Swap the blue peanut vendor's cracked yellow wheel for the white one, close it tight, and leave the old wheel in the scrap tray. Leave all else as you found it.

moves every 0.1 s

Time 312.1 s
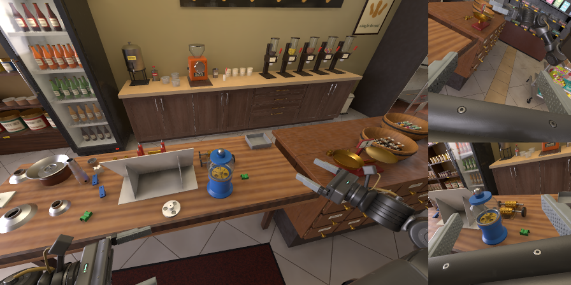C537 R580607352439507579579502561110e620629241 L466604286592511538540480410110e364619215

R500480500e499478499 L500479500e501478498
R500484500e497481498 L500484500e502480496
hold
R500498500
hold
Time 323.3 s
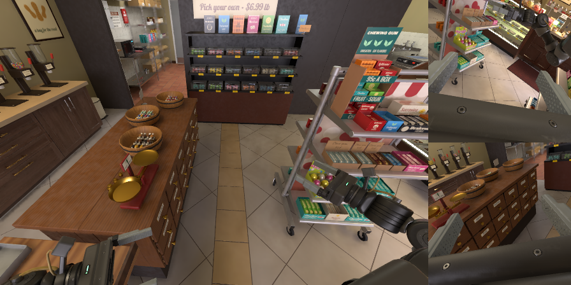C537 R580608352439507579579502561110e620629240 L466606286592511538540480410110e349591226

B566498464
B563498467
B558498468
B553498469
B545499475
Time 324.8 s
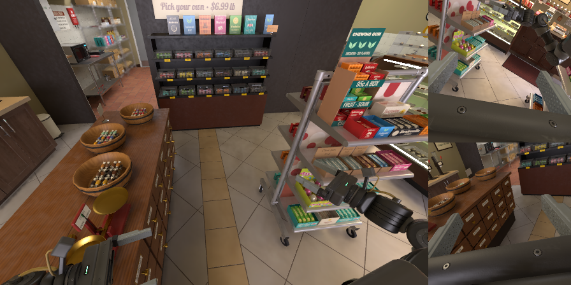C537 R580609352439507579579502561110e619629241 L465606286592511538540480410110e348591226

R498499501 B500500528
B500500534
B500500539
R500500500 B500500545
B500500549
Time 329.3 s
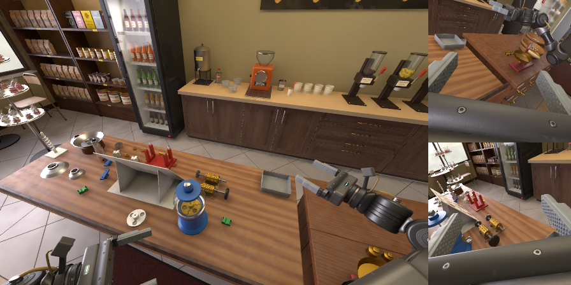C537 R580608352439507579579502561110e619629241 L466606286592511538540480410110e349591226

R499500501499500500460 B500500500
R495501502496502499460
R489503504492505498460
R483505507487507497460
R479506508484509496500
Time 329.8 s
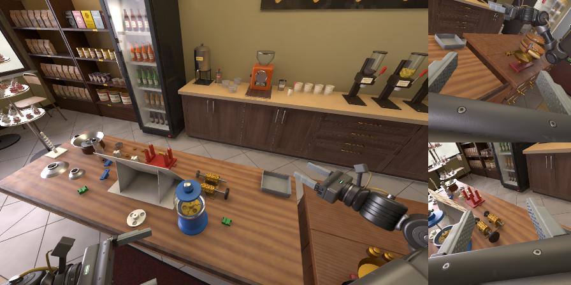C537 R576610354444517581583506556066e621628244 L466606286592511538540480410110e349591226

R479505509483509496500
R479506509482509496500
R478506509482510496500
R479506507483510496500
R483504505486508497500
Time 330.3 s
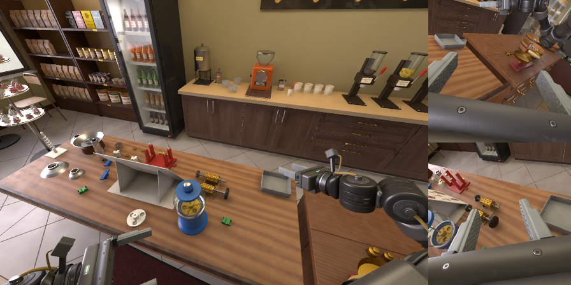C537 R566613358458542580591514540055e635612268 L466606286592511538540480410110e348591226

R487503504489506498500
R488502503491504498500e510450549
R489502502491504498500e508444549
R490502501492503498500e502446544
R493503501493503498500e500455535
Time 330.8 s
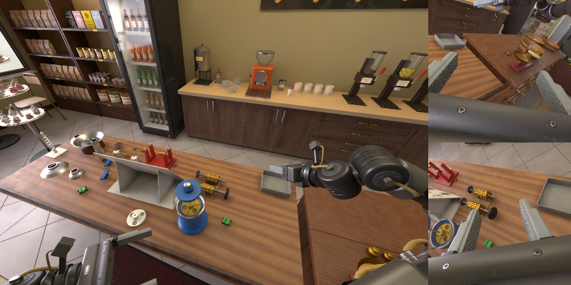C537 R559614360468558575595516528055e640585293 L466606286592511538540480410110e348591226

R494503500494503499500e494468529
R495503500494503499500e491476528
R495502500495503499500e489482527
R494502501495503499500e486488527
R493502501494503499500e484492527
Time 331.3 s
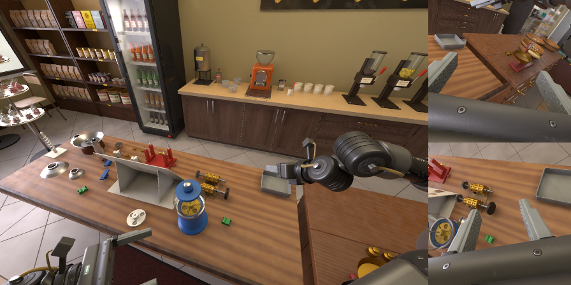C537 R556615360474565571596517521055e636573307 L466606286592511538540480410110e348591226

R491502501493503498500e480488531
R489502502492503498500e476478532
R489502502492504498500e475468531
R490502502491505498500e476464529
R487503502489506497500e468459532 Le499501500
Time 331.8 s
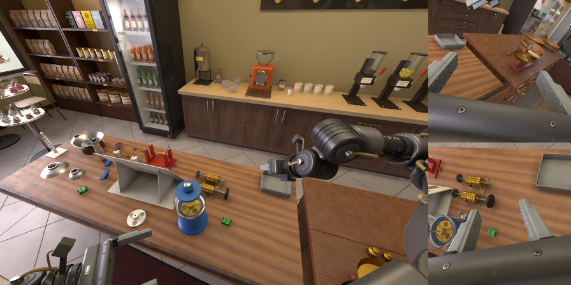C537 R551617361480575563598516512055e625562321 L466606286592511538540480410110e349591226

R482504502485508496500e457456535
R479503502483509495500e452458533
R477504501482510495500e453464528
R477504500482510496500e455466521
R477504499483510496500e457468517
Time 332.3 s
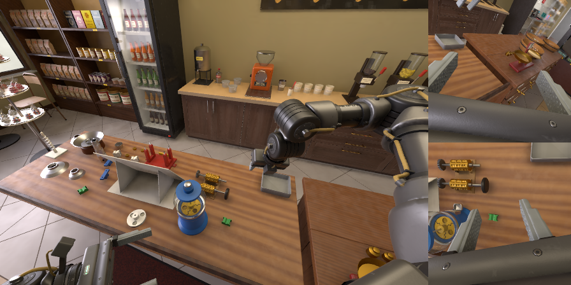C537 R541619362494591542599510493055e603542336 L466606286592511538540480410110e349591226

R477503499483510496500e456471514
R476503498482509496500e457473511
R473503499485512498500e455476509
R469503501490515500500e455480507
R466503501494517501500e457487506
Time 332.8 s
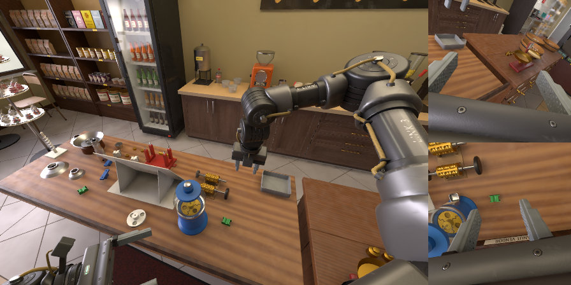C537 R530620361503598518597502474055e581529342 L466606286592511538540480410110e349591226

R464503500496519502500e460496506
R463503499497520503500
R464504499498520503500
R463504498498520502500e464500502
R463503497498519502500e463498500
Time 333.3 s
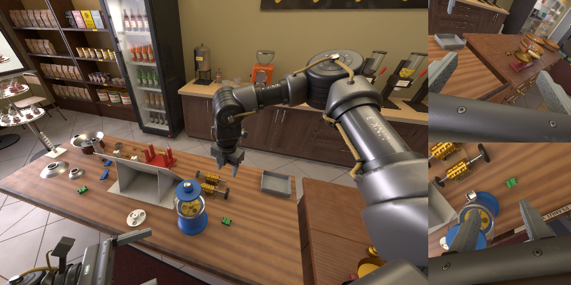C537 R510622361505599510580502440055e561529344 L466606286592511538540480410110e348591226

R463503497498519502500e465500499
R463504495497520503500e468506500
R463504495497520503500
R463503495498520503500
R464504494498520503500
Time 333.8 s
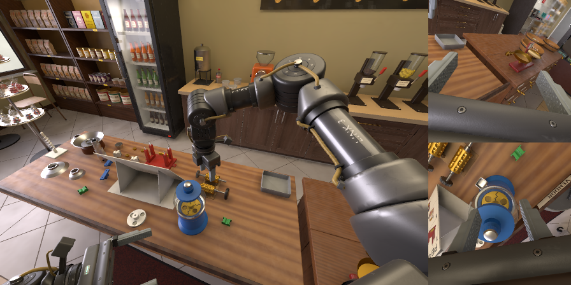C537 R491624359503600504555502417055e544532344 L466606286592511538540480410110e349591226

R463503492498520503500
R467503492498518502500
R472502493498515502500
R482502496498509501500
R492501498499504501500
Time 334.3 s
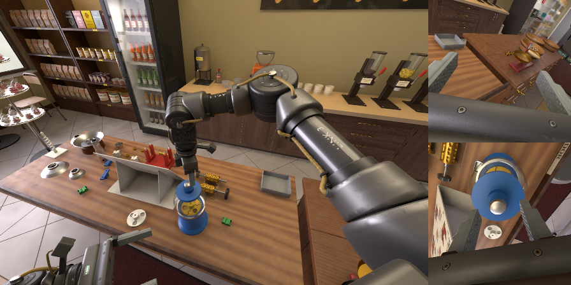C537 R476626356500600500530500405055e532537342 L466606286592511538540480410110e349591226

hold
hold
hold
R496510501500500500491
R492521502
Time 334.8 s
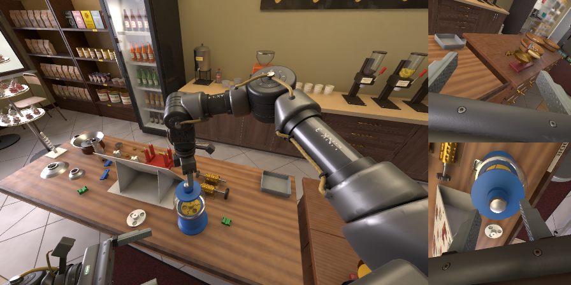C537 R475627356500600500529500404055e531538342 L466606286592511538540480410110e348591226

R493525502
R496521502
R499519501
R500516500
R500510499
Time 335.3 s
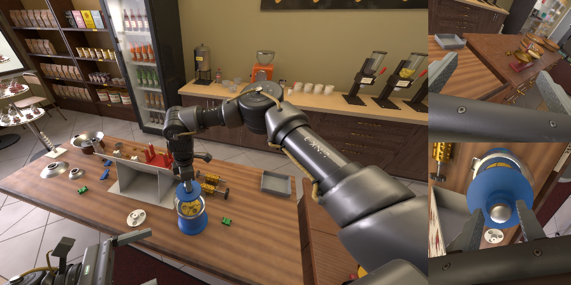C537 R473637357500600499529499404046e528546342 L466606286592511538540480410110e349591226

hold
hold
R500500500500500500466
hold
hold
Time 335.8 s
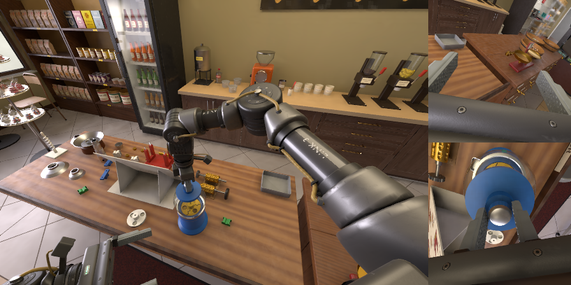C537 R473638357500600499529499404030e528547342 L466606286592511538540480410110e349591226

hold
R501500500501496500500
R501500500501477500500e498491498
R500500500500456500500
R500499500500443500500
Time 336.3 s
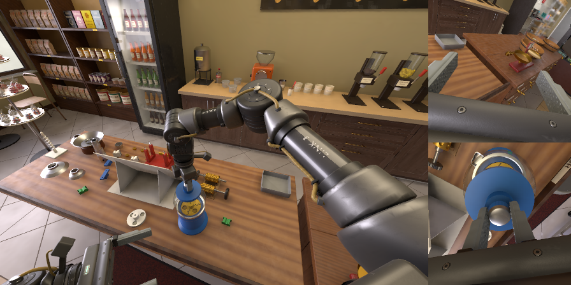C537 R473638357500600500556500417029e527544342 L466606286592511538540480410110e349591226

R500499500500441500500
R501499500500440500500e495483495
R501499500500440500500
R501499500500440500500e496489496
R501499500500440500500e499497499
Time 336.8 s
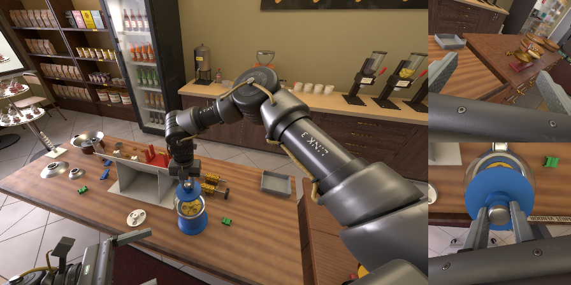C537 R473638357500600500600500506029e525537340 L466606286592511538540480410110e349591226

R501499500500441500500
R501499500500440500500e501499500
R501499500500441500500e503501501
R501499500500441500500
R501499500500441500500e500499500
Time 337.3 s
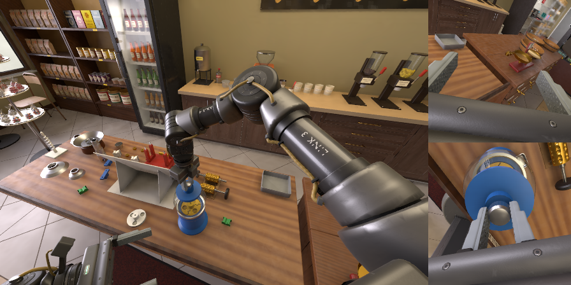C537 R473638357500600500546500589029e524536339 L466606286592511538540480410110e349591226

R501499500500440500500e502501501
R501499500500440500500e502501501
R501499500500440500500e501499500
R501499500500441500500e500500500
R501499500500440500500
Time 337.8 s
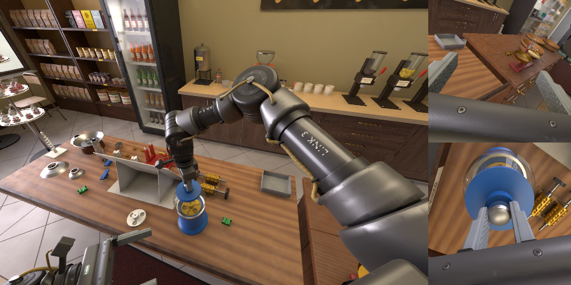C537 R473638357500600500447500585029e524537339 L466606286592511538540480410110e349591226

R501499500499441500500
R501499500500445500510
R501499500500463500508
R501499500500483500500
hold
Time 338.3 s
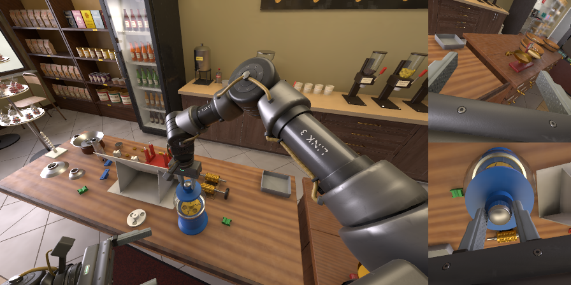C537 R473638357500600500404500526037e523532337 L466606286592511538540480410110e349591226

hold
R500500500
hold
hold
hold
hold
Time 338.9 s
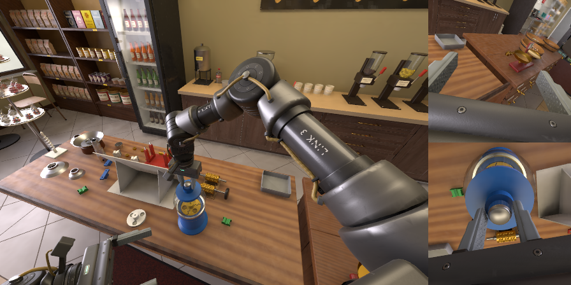C537 R473638357500600500404500526037e522532337 L466606286592511538540480410110e349591226

R500500500500522500500
R500500500500544500500
R500500500500556500500
R501500500500558500500
R500500500500557500500
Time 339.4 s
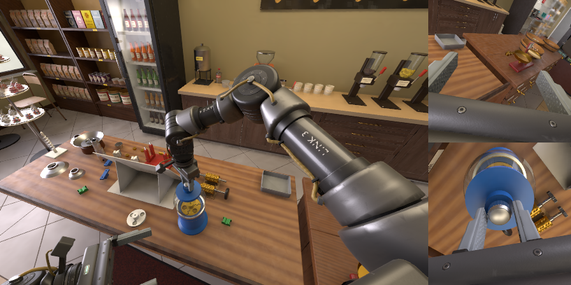C537 R473638357500600500442500581037e525537340 L466606286592511538540480410110e349591226

R500500500500557500500
R500500500500557500500
R500500500500558500500
R500500500500558500500
R501500500500557500500
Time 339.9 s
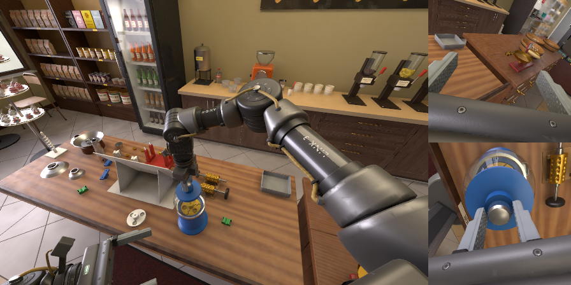C537 R473638357500600500536500593037e528545342 L466606286592511538540480410110e349591226

R501500500500557500500e503507502
R500500500500556500500e499503500
R500500499500556500500e500499500
R500500499500558500500e500501500
R500500500500558500500e500500500
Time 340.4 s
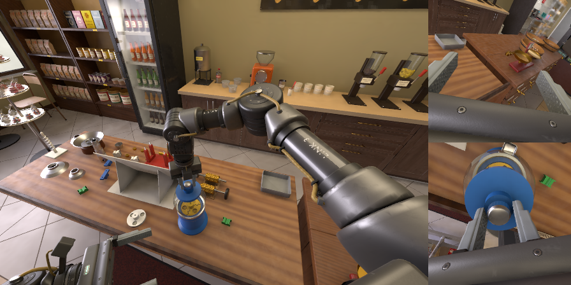C537 R473638357500600500598500521037e528547343 L466606286592511538540480410110e349591226

R500500500500558500500e500500500
R500500500500557500500e500499500
R500500499500557500500e498498499
R500500500500557500500
R500499500500557500500e500500500
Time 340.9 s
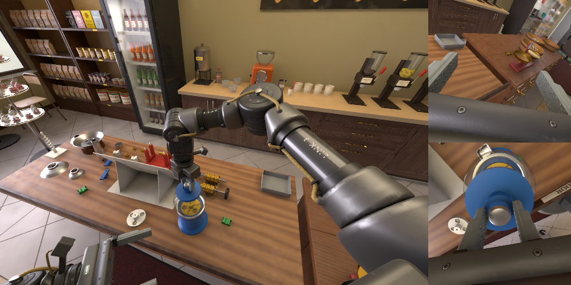C537 R473638357500600500571500429037e528547343 L466606286592511538540480410110e349591226

R500500500500558500500e500500500
R501500500500558500500e498497499
R500500499500558500500
R500499500500558500500e500500500
R500500500500557500500e501497500
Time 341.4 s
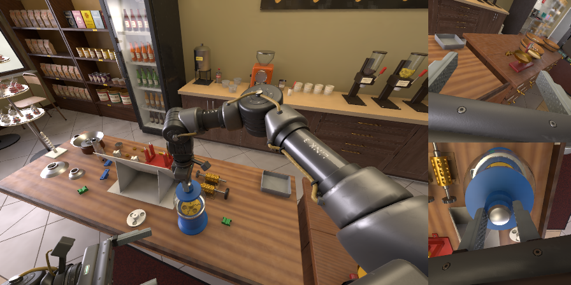C537 R473638357500600500478500402037e528547343 L466606286592511538540480410110e349591226

R500500500500557500500e500499500
R500500499500557500500e501505501
R501500500500554500475e502502501
R501500501500536500500
R500499500500512500500
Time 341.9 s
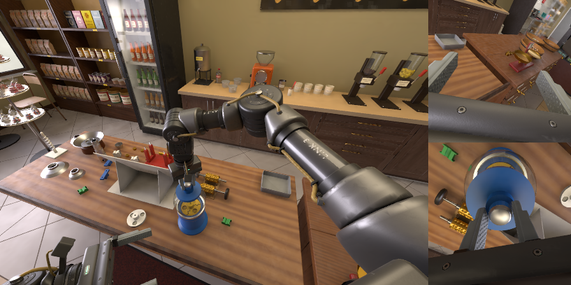C537 R473638357500600500412500452034e528548343 L466606286592511538540480410110e349591226

R500500500500481500500
R500500500500458500500e498489498
R500500500500445500500
R500499500500443500500e496483496
R500499500500442500500
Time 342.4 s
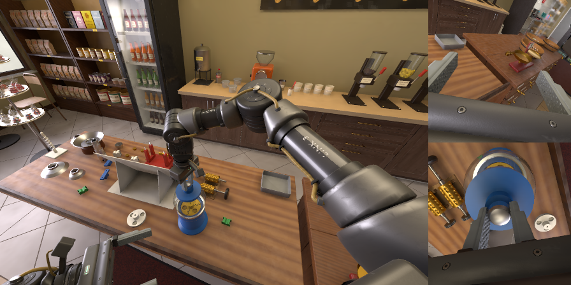C537 R473638357500600500456500410028e527543342 L466606286592511538540480410110e349591226

R500499500500443500500
R500499500500443500500
R501499500500443500500
R501499500500442500500
R501499500500443500500e498495498
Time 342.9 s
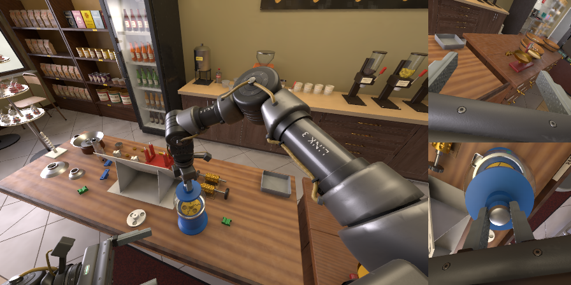C537 R473638357500600500552500415028e525537340 L466606286592511538540480410110e349591226

R501499500500443500500
R501499500500442500500e499501500
R501499500500443500500e500502501
R501499500500443500500e499500500
R501499500500443500500e499500500
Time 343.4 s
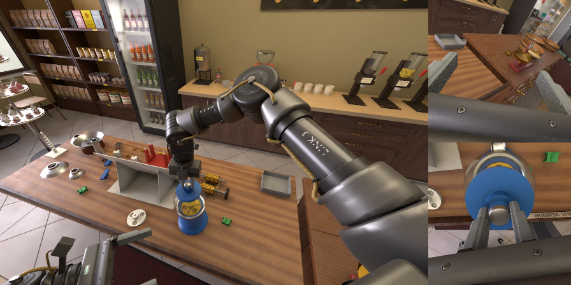C537 R473638357500600500600500497028e525536339 L466606286592511538540480410110e349591226

R501499500500443500500e499501500
R501499500500442500500e499501500
R501499500500442500500e500500500
R501499500500442500500e498499499
R501499500500442500500e498499499
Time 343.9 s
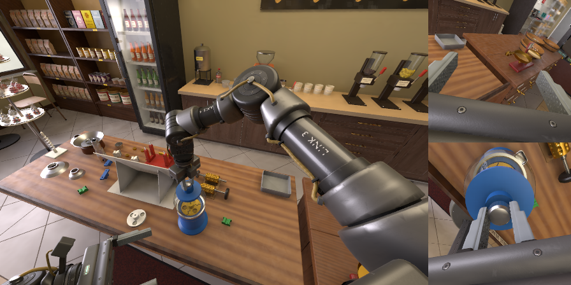C537 R473638357500600500557500582028e525537339 L466606286592511538540480410110e349591226

R501499500500443500500e500500500
R501499500500443500500e500499500
R501499500500443500500e500499500
R501499500500442500500e500500500
R501499500500443500500e501499500
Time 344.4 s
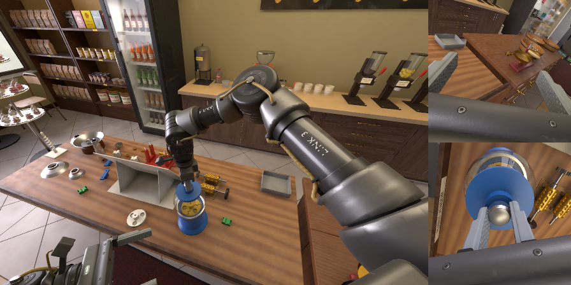C537 R473638357500600500462500593028e524537339 L466606286592511538540480410110e349591226

R501499500500443500500e501499500
R501499500500443500500
R501499500500446500510
R501499500500464500509
R501499500500484500500
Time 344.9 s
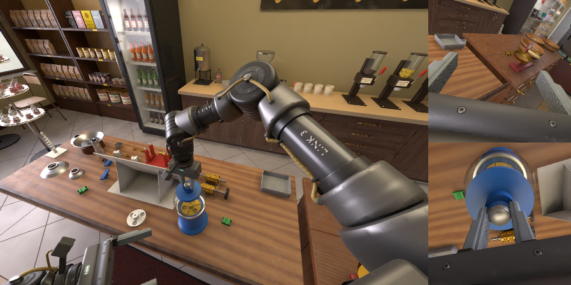C537 R473638357500600500404500529032e523534338 L466606286592511538540480410110e349591226

hold
R500500500
hold
hold
hold
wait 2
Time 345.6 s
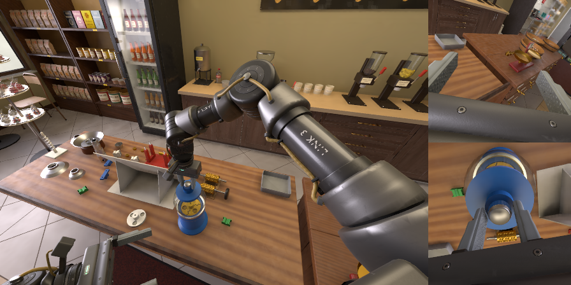C537 R473638357500600500404500526037e523534338 L466606286592511538540480410110e349591226

R500500500500522500500
R500500500500544500500
R501500500500556500500
R501500500500557500500
R500500500500557500500
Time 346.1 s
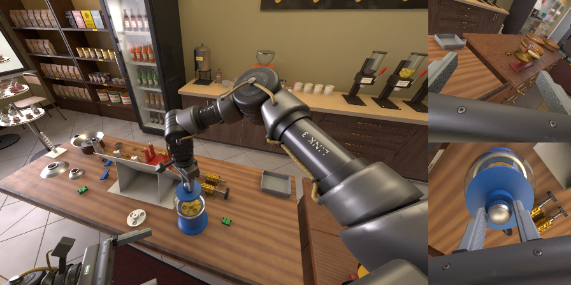C537 R473638357500600500442500581037e525539340 L466606286592511538540480410110e349591226

R500500500500557500500
R500500500501558500500
R500500500501557500500
R500501500500558500500
R500500500500558500500e503508502
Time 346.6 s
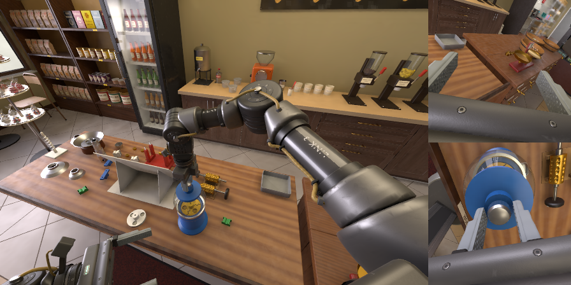C537 R473638357500600500536500593037e528546342 L466606286592511538540480410110e349591226

R500500500500557500500e502503501
R500500499500557500500e501498500
R500500499500557500500
R500500500500557500500e500500500
R500500500500558500500
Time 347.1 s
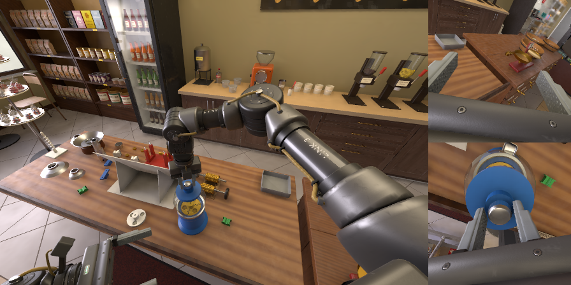C537 R473637357500600500595500530037e528547343 L466606286592511538540480410110e349591226

R501500500500558500500e498497499
R501500500500558500500
R500499500500557500500e498497499
R500500499500557500500e498497499
R500500500500557500500e498497499
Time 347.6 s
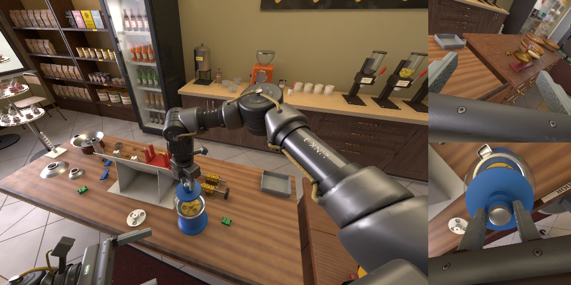C537 R473638357500600500570500429037e528546342 L466606286592511538540480410110e349591226

R500500500500558500500e500501500
R500500500500558500500e502503501
R500500500500557500500e500500500
R500500500500557500500e500500500
R500500500500557500500e500499500
